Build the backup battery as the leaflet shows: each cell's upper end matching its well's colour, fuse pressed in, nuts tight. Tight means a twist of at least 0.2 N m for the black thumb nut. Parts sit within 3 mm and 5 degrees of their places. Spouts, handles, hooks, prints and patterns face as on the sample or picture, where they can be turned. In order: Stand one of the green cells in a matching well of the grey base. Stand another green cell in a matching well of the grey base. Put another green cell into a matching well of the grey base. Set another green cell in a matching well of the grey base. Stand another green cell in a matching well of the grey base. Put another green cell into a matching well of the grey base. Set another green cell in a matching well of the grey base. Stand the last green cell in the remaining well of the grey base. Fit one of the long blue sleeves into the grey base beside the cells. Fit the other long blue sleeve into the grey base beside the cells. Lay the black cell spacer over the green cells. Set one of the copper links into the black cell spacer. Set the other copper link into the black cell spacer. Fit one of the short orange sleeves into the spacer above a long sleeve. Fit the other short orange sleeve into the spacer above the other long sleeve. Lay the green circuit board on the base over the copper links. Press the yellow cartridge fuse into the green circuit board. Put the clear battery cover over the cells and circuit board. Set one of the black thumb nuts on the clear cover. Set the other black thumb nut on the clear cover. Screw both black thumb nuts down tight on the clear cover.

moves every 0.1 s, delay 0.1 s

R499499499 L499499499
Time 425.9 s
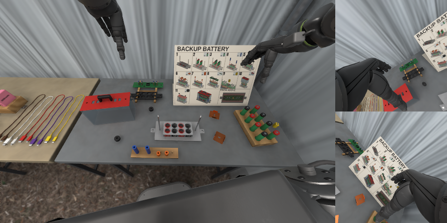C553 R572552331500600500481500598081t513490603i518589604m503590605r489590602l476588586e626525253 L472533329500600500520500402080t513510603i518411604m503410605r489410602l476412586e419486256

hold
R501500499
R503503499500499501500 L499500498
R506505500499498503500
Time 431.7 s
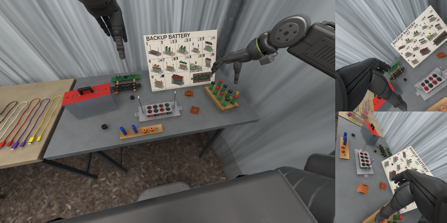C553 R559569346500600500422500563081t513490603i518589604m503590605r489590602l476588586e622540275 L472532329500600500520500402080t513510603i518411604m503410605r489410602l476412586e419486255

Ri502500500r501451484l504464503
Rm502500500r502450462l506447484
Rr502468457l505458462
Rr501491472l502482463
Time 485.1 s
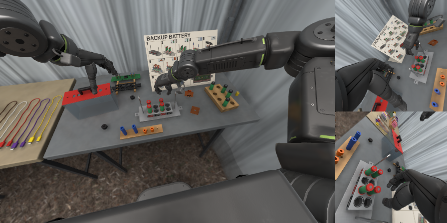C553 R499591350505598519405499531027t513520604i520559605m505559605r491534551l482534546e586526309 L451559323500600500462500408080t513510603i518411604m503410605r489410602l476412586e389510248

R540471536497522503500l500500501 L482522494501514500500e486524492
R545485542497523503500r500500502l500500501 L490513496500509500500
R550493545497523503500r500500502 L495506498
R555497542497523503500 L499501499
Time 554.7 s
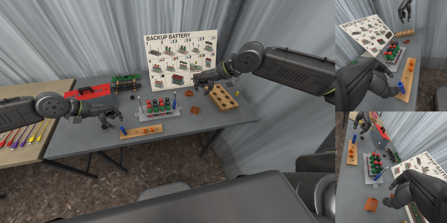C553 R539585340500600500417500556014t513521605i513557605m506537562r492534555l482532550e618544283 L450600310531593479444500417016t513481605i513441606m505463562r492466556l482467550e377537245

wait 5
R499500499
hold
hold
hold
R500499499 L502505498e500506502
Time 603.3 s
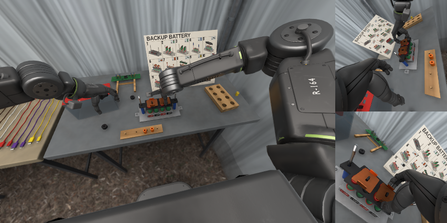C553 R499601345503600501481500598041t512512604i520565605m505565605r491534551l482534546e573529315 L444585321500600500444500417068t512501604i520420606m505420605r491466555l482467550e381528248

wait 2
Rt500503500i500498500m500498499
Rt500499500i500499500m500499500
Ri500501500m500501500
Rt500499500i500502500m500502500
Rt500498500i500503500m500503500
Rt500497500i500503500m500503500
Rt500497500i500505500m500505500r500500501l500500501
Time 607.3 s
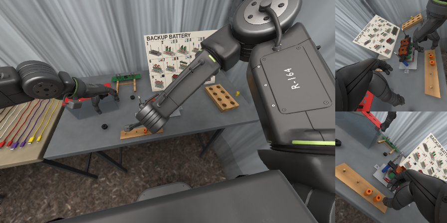C553 R485606314500600501481500598025t513521604i520558605m505558605r492534555l482533549e548518313 L444585321500600500444500417068t512501604i520420606m505420605r491466555l482467550e381528248

Rt500499500
hold
Rm499500500
hold
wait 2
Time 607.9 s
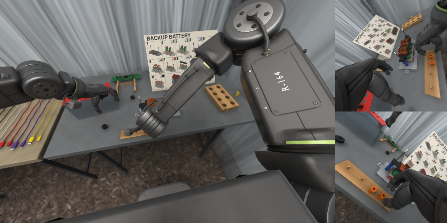C553 R484609313500600500481500598026t513520605i520559605m505558605r492534555l482533550e545521314 L444585321500600500444500417068t512501604i520420606m505420605r491466555l482467550e381528248

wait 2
R502504499
R502510499
R502514499
R501515499
R501515499
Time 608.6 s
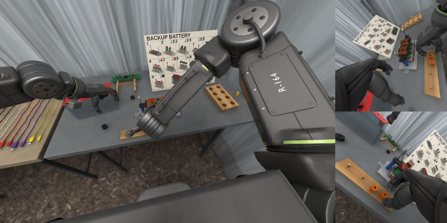C553 R484612312500600500481500598026t513520605i520559605m505558605r492534555l482533550e545523315 L444585321500600500444500417068t512501604i520420606m505420605r491466555l482467550e381528248

R501512500
R501508500
hold
R501501499
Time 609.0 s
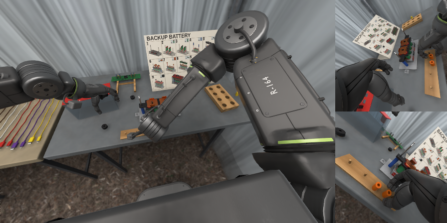C553 R484616313500600500481500598026t513520605i520559605m505558605r492534555l482533550e543527316 L444585321500600500444500417068t512501604i520420606m505420605r491466555l482467550e381528248

hold
hold
Rt500505500i500496500m500495500
hold
Rt500505500i500496500m500495500
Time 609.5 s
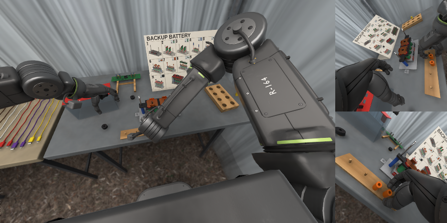C553 R484616312500600500481500598025t513521605i520558605m505557605r492534555l482533550e543527316 L444585321500600500444500417068t512501604i520420606m505420605r491466555l482467550e381528248

Rt500505500i500496500m500495500
Rt500504500i500496500
Rt500501500i500498500m501500500
Rt500506498i500498499m500497499
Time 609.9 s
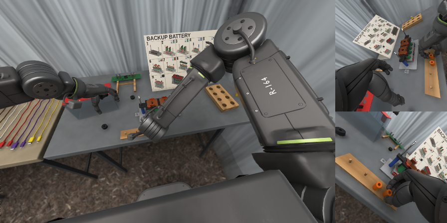C553 R484616312500600500481500598012t513527605i520553605m505551605r492534555l482533550e543527316 L444585321500600500444500417068t512501604i520420606m505420605r491466555l482467550e381528248

Rt501512496i499495499m500494498r500500498l501500498
Rt502518493i499492497m499491496
Rt501515494r500500497
R501496499i498491497m500492496l501500498
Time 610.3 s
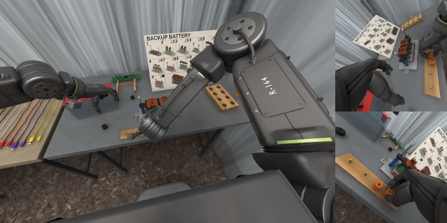C553 R484616312500600500481500598008t513530604i520551605m505550605r492534554l482533548e543527316 L444585321500600500444500417068t512501604i520420606m505420605r491466555l482467550e381528248

R501490499t501514495r500500498e501489497
R502481501r500500498l500500498e506484496
R504474503r500500498l500500498e513479495
R508465509e523475493
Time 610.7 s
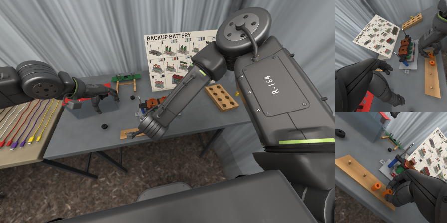C553 R485614312500600500481500598007t513530604i520551605m505549605r492534552l483533546e544524315 L444585321500600500444500417068t512501604i520420606m505420605r491466555l482467550e381528248

R514457516i499492497r500500498l500500498e534470490
R519450522e543467486
R522446525e547467482
R524445527r500501498l500501499
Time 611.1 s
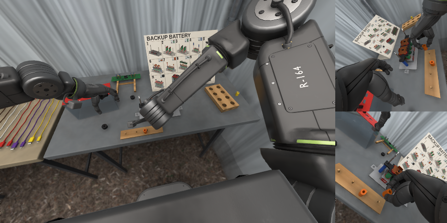C553 R488601317500600500481500598007t513530604i520551605m505549605r492534549l482533544e554515312 L444585321500600500444500417068t512501604i520420606m505420605r491466555l482467550e381528248

R525447529
R529456535
R534469541
R538483545r499501499l500501500e542506489
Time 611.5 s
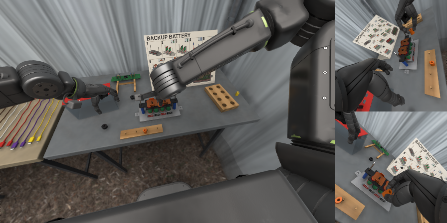C553 R496583327500600500481500598007t513530604i520551605m505549605r492535548l482534543e570507306 L444585321500600500444500417068t512501604i520420606m505420605r491466555l482467550e381528248

R539493547500500500500e536511492
R534501541e527512496
R525507530e519516501
R516509517e512515503
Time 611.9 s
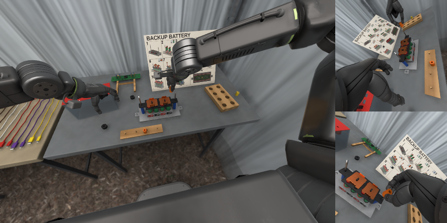C553 R508579342500600499481501598007t513530604i520551605m505549605r491536547l482535543e583510303 L444585321500600500444500417068t512501604i520420606m505420605r491466555l482467550e381528248

R508506508
hold
hold
hold
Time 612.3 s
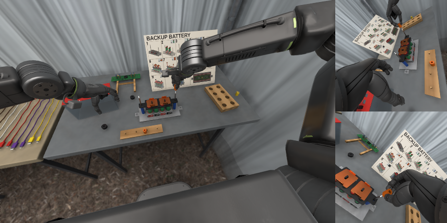C553 R512582347500600500481500598007t513530604i520551605m505549605r491536547l482535543e586513303 L444585321500600500444500417068t512501604i520420606m505420605r491466555l482467550e381528248

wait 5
R501501498504500499500
R501502497507500499500
R501503497
R500504498
